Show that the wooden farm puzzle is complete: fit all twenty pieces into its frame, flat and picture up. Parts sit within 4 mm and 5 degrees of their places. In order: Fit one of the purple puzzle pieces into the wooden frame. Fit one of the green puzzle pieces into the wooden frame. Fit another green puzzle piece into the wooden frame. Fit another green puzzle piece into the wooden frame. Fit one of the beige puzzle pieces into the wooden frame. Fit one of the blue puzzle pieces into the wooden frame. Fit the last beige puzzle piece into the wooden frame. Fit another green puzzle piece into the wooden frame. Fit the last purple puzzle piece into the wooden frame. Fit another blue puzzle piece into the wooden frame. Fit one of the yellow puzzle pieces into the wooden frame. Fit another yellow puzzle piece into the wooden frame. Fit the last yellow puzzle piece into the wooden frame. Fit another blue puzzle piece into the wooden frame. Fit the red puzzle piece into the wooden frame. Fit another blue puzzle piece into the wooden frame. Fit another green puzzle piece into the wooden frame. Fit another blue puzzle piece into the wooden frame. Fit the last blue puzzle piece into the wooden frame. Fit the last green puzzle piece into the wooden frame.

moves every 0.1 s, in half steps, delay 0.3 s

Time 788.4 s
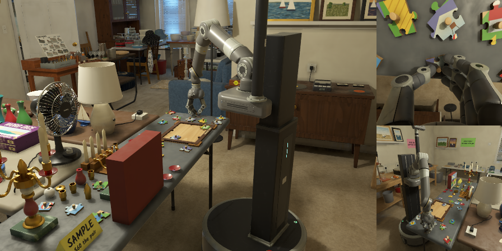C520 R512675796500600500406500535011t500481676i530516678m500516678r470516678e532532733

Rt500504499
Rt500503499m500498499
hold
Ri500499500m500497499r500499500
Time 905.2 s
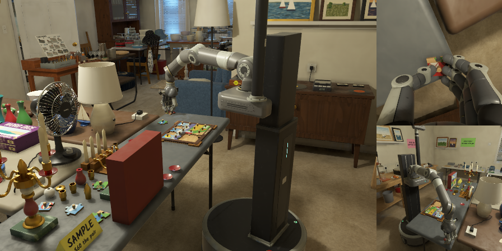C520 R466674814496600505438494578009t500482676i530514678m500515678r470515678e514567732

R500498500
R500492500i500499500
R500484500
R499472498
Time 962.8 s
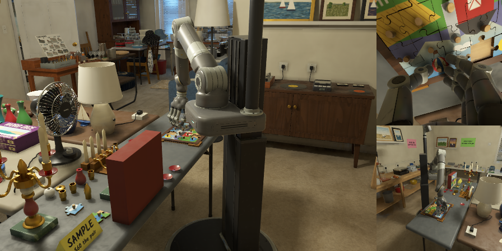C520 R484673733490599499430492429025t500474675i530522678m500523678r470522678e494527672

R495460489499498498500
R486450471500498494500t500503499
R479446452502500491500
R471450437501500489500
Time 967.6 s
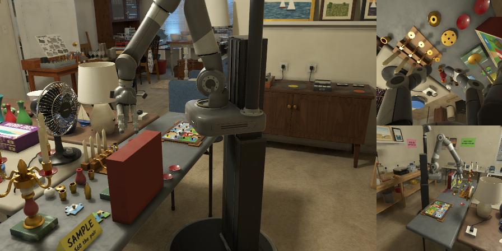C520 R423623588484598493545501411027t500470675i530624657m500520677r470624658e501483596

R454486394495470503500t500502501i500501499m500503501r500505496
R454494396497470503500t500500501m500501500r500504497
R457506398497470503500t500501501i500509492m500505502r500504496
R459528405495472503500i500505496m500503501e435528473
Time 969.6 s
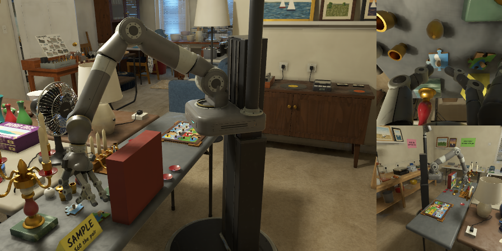C520 R391669516488596475590500456024t500475676i530625657m500522678r470625657e446525571

hold
R500502500m500499500
R500510500t500503499i500497502m500495498r500497502
R500516500t500503500i500500501m500497500r500500501
R500520500t500502499i500499501m500497499r500499501
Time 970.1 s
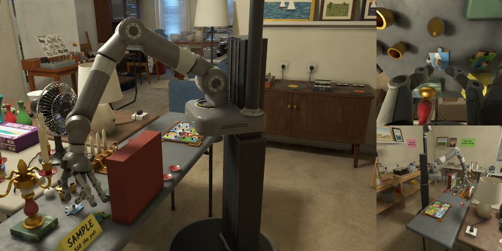C520 R390669516488596475590500456024t500475676i530625657m500522678r470625657e446525571

R500522500t500503499i500496503m500497499r500497503
R500516500t500504500i500501499m500496500r500501499
R500508500m500497501
Rt500503501
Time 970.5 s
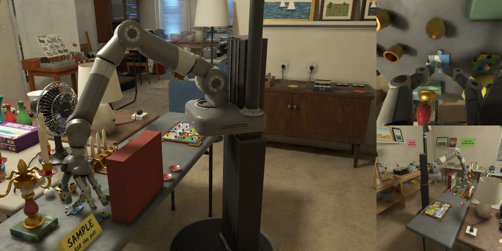C520 R390673516488596475590500456017t500478675i530623658m500519677r470623658e444528570

Rt500504501m500497501
Rt500504500m500497500
Rt500502499i500498502m500495498r500498502
Rt500503498i500495504m500493497r500495505
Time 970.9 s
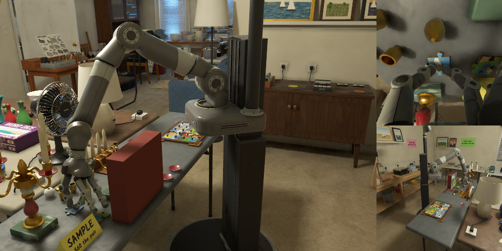C520 R390674515488596475590500456011t500481676i530624657m500516678r470625657e444528570

Rt500504498i500493506r500493506
Ri500492506r500492506
R500494500t500504499i500493505r500493506
R501484502i500492505r500492506
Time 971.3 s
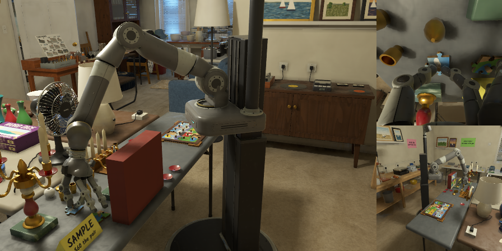C520 R390674515488596475590500456007t500483675i530620660m500514678r470621660e444528570

R501468502i500494504r500492505e516476498
R499454504500502500500r500498501e521466501
R496442517500506500500i500497503
R493434535500512500500i500497503
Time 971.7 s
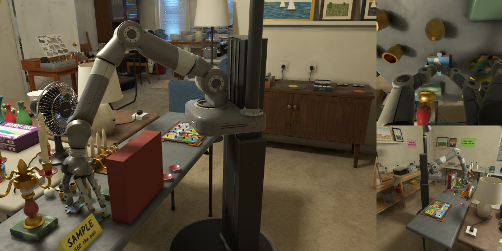C520 R390671516488596475590500456007t500483676i530612666m500514678r470610669e446526570

R491438562500522500500i500495503
R493448584500532500500
R496462602500542500500
R497474615499546498500
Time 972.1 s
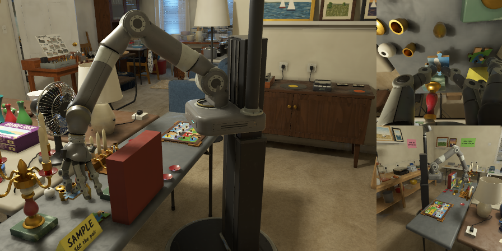C520 R389657524485596476585500447007t500483676i530608669m500514678r470608670e452515575

R506484620501550498500
R513488621502552499500
R524488618500552500500
R531488618502554499500e537470507
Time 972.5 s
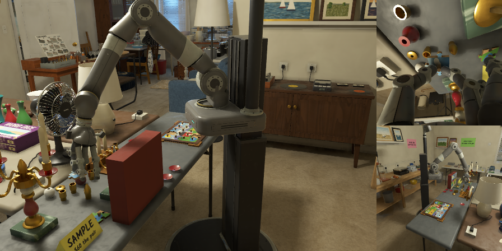C520 R389651549478596483561500421007t500483676i530605671m500514678r470608670e459506583

R538490616502554499500e537474499
R545492610502554499500e533476502
R549494611502554499500e530478503
R554496612502554499500e527482501
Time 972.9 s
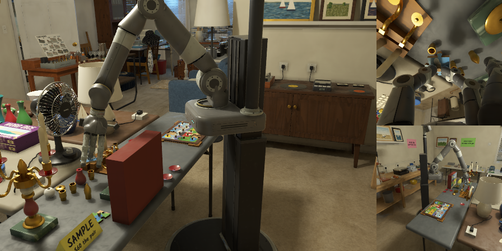C520 R395648575473596493524499403007t500483676i530605671m500514678r470608670e467499587

R559498609501554498500e523486500
R562500604501554498500e519488501
R564502603502554499500e515490502
R566502603502554499500e512494505
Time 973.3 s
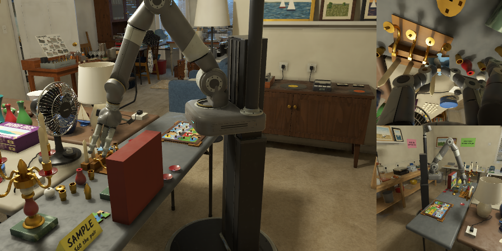C520 R407647600473596505482499402007t500483676i530605671m500514678r470608670e474494589

R568502602502554499500e508496508
R568504602502552499500e501498510
R570508602501552498500
R569510600499554498500
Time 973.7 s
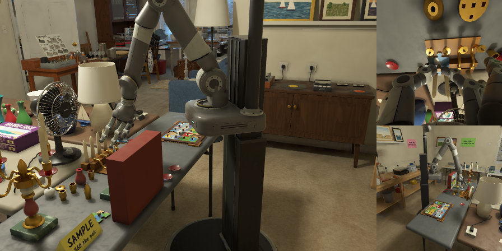C520 R422647624477596515443499418007t500483676i530605671m500514678r470608670e477492593

R567516600500554500500
R568520602502554499500
R567522600501552498500
R565522601501552498500
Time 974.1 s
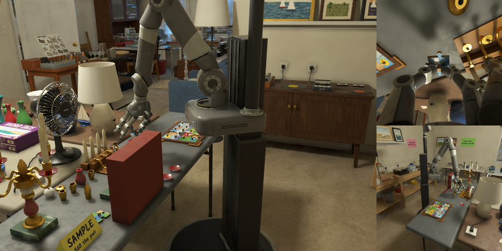C520 R438649646485596523414499448007t500483676i530605671m500514678r470608670e476493600

R562524604502552499500
R562524604502552499500
R560524604500554500500
R556522605500554500500
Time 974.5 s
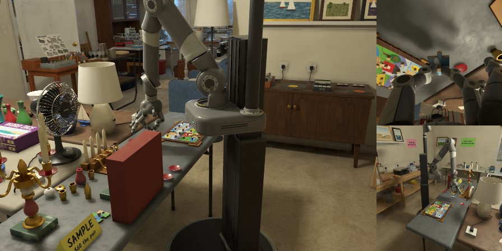C520 R453655669496596527401500487007t500483676i530605671m500514678r470608670e470498612

R554524604502550499500e456556545
R548524597502546499500e455562543
R537526577500538500500e465556542
R527530557500528500500e477548539
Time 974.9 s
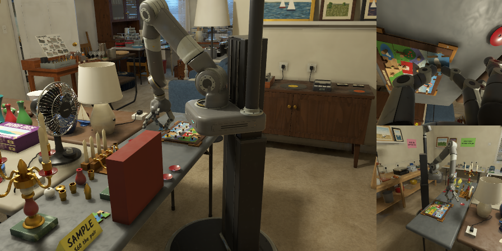C520 R466660693507596526404500528007t500483676i530605671m500514678r470608670e462509624

R514530531502516499500e485536531
R505528513
R501520502
R500512500
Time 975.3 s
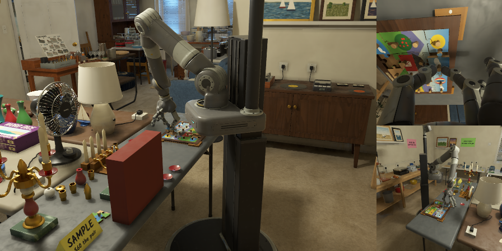C520 R472667706513596523413500549007t500483676i530605671m500514678r470608670e456520633

hold
hold
hold
R499502498500502500500
